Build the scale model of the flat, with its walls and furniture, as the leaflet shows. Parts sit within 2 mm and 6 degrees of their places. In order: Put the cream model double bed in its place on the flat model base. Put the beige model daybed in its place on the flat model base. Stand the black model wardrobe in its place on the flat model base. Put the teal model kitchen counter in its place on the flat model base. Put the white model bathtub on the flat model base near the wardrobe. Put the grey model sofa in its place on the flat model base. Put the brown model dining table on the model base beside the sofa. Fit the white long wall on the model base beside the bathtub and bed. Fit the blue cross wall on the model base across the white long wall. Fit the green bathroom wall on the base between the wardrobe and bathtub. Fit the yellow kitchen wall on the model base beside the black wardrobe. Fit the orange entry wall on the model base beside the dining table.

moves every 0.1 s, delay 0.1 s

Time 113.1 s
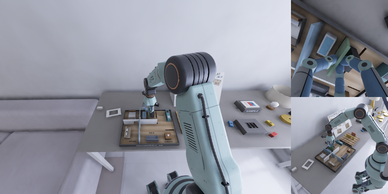C544 R508652370500600493600500503002t500487646i505504645m495504646e529534310

R499502500
R499501501
hold
R500501501
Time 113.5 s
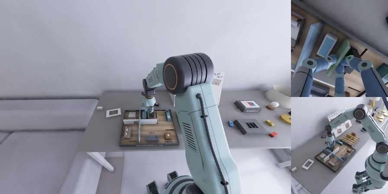C544 R507653370501600493600500503002t500487646i505504645m495504646e529535311

R502502500502500502500
R503503498503500504500
R503503498503500504500
R502504498502500503500
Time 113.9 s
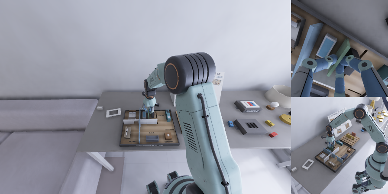C544 R508654370498600495600502503002t500487646i505504645m495504646e530534310

R501503499
hold
R500501500
Ri486491491
Rt500510496i489493494m511493493
Rt500503499i496498498m504498498
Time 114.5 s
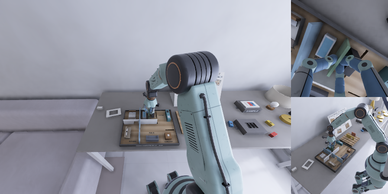C544 R508655369495600497600505503002t500487646i506504646m495504646e531534310

R500500500t500499500i501500500m499500500
Rt500497500i503501500m497502500
Rt500498499i502501499
hold
hold
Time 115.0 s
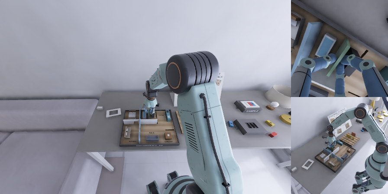C544 R509655369495600497600505503008t500484646i508505645m492506646e531534310

R500490500t500494500i507504500m492504500
R503480499500498500500t500490500i513507501m487507500
R513482498500488500500i513507502m488506501
R524489497500477500500t500495501m492504501
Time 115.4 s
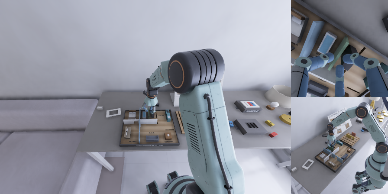C544 R510650369495600497600505507025t500477646i516510645m483510646e532531307

R529494496500470499500m496502501
R530497495500467499500
R530498495500466499500
R531499495500466499500
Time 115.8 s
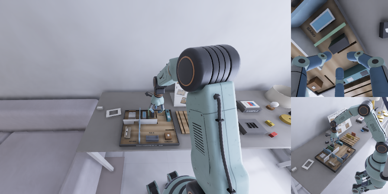C544 R522647367497600495586505550036t500473647i522513647m478513647e536528305

R531499496501466499500
R531500496501465499500
R530500495500465499500
R530500495500466499500
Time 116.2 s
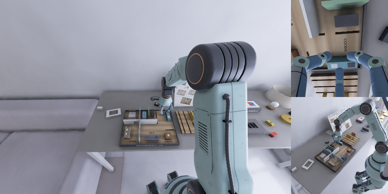C544 R536647365500600496549503587036t500473647i522513647m478513647e541526303

R530500495500466500500
R530500495500466500500
R531500495501466500500
R530500495501466500500
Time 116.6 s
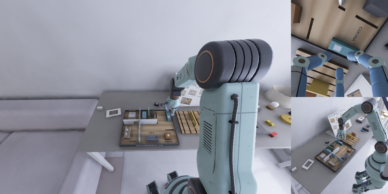C544 R549647363501600497499503600036t500473647i522513647m478513647e546525302

R530500495500466499500
R531500496500466499500
R530500496500466500500
R531500495500466500500
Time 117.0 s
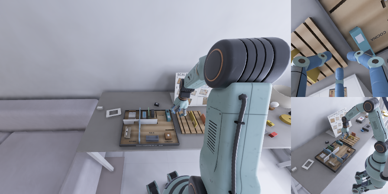C544 R563647362502600499450502587036t500473647i522513647m478513647e550524300

R531500495500466500500
R531501495500466500500
R530501495500466500500
R530501495500465500500
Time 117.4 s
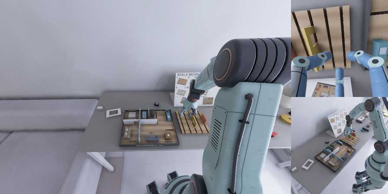C544 R576647359501600500414501551036t500473647i522513647m478513647e556523300

R531501495500465500500
R529503496500468499500
R523506497500477499500
R515508497500488500500
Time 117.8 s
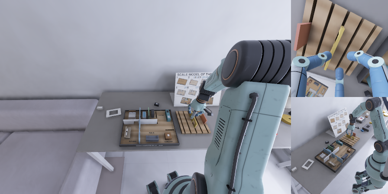C544 R589648358500600501400500504036t500473647i522513647m478513647e561524301

R507506498
R502502500500499499500
hold
hold
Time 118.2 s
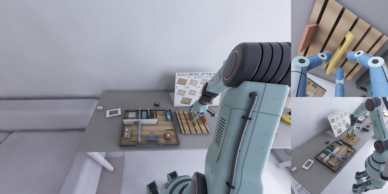C544 R592650357500600501400500497036t500473647i522513647m478513647e564526302

hold
hold
hold
R498506501t500506500i496497500m505497500
